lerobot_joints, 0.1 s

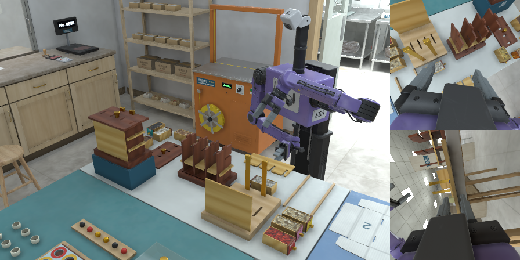R joints -1 17 92 105 -114 80 -21, 270 104 5, 94 34 0, 0 0 -100, 28. L joints 120 68 88 130 61 93 -159, 468 187 313, 57 -16 -81, -28 -96 0, 94. Torso joints 715. Base. Camera 1497 1310 1009, -46 -77 -44, -85 53 -3
{"right_j1.pos": -1.5, "right_j2.pos": 16.6, "right_j3.pos": 92.1, "right_j4.pos": 105.1, "right_j5.pos": -114.3, "right_j6.pos": 80.4, "right_j7.pos": -21.2, "right_grip.pos": 30, "left_j1.pos": 120.4, "left_j2.pos": 67.9, "left_j3.pos": 87.8, "left_j4.pos": 130.2, "left_j5.pos": 61.1, "left_j6.pos": 93.2, "left_j7.pos": -159.3, "left_grip.pos": 100, "t1.pos": 714.8, "forward.pos": 0.0, "left.pos": 0.0, "turn_left.pos": 0.0}

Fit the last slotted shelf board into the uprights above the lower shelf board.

{"right_j1.pos": 1.6, "right_j2.pos": 15.0, "right_j3.pos": 93.6, "right_j4.pos": 103.3, "right_j5.pos": -110.4, "right_j6.pos": 77.9, "right_j7.pos": -20.1, "right_grip.pos": 30, "left_j1.pos": 120.4, "left_j2.pos": 67.9, "left_j3.pos": 87.8, "left_j4.pos": 130.2, "left_j5.pos": 61.1, "left_j6.pos": 93.2, "left_j7.pos": -159.3, "left_grip.pos": 100, "t1.pos": 715.0, "forward.pos": 0.0, "left.pos": 0.0, "turn_left.pos": 0.0}
